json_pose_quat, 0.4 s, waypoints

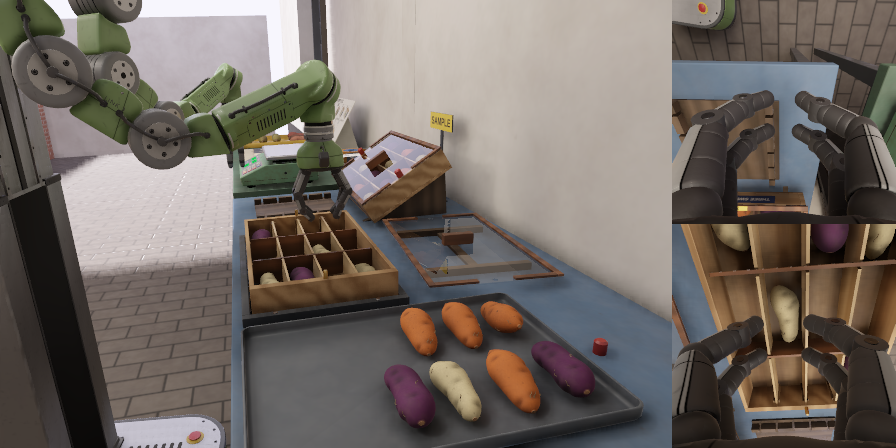R 522 -16 125, 0 0 -100, -100 -9 0, 36, tips 18 -26 146, 18 26 146, -18 26 147, -18 -26 146. L 276 540 142, 0 0 -100, -12 99 0, 19, tips 19 17 146, 18 -17 146, -18 -17 146, -18 16 147. Base. Camera 489 -951 398, 6 95 -31, 100 -8 -4
{"right": {"position": [0.522, -0.016, 0.125], "rotation": [0.001, -0.737, 0.676, 0.000], "gripper": 0.036, "thumb": [0.018, -0.026, 0.146], "index": [0.018, 0.026, 0.146], "middle": [-0.018, 0.026, 0.147], "ring": [-0.018, -0.026, 0.146]}, "left": {"position": [0.276, 0.540, 0.142], "rotation": [0.001, -0.059, 0.998, -0.002], "gripper": 0.019, "thumb": [0.019, 0.017, 0.146], "index": [0.018, -0.017, 0.146], "middle": [-0.018, -0.017, 0.146], "ring": [-0.018, 0.016, 0.147]}, "base": [0.000, 0.000, 0.000]}

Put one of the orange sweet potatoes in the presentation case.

{"right": {"position": [0.521, -0.015, 0.126], "rotation": [0.002, -0.738, 0.675, 0.004], "thumb": [0.018, -0.027, 0.147], "index": [0.018, 0.027, 0.146], "middle": [-0.018, 0.026, 0.146], "ring": [-0.018, -0.026, 0.147]}, "left": {"position": [0.276, 0.541, 0.142], "rotation": [-0.001, -0.059, 0.998, -0.004], "gripper": 0.018, "index": [0.018, -0.018, 0.146], "middle": [-0.018, -0.018, 0.146], "ring": [-0.018, 0.017, 0.147]}, "base": [0.008, -0.017, 0.044]}
